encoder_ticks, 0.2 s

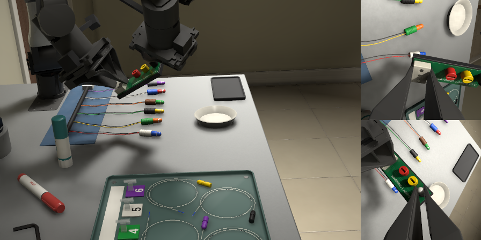R joints 35 15 89 50 59 77, 328 43 172, 0 63 -78, 56 64 52, 9. L joints 69 1 114 52 121 -41, 266 72 112, 54 0 -84, 80 -29 52, 21. Camera 405 -860 447, -2 91 -42, 100 0 -5
2451,2224,3063,2619,2718,2921,9,2835,2062,3343,2641,3421,1578,21

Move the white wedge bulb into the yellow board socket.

2457,2212,3053,2641,2661,2921,5,2824,2067,3372,2653,3394,1580,11
